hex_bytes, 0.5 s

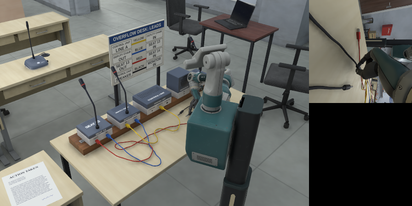R 232 1094 1574, -51 74 -43, 65 1 -76, 1, tips 16 35 124, 16 59 126, 6 44 66, -10 40 59, -21 40 53. Base. Camera 1128, 0 55 84, 100 0 0

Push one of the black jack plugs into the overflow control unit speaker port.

4B87D15898FD80A91EFED8008008007FC7EA80080180F7D780280C7E07FD8117E6800800800
